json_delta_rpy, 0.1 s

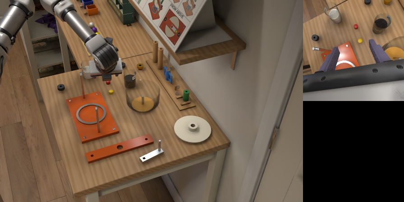R 653 64 137, 14 60 -79, 97 -22 0, 72. Base. Camera 347 -1037 1028, 30 68 -67, 92 -40 2

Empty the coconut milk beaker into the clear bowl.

{"arm": {"position": {"x": -0.5, "y": 23.7, "z": -4.7}, "rotation": {"roll": 1.5, "pitch": -0.2, "yaw": 3.8}}}
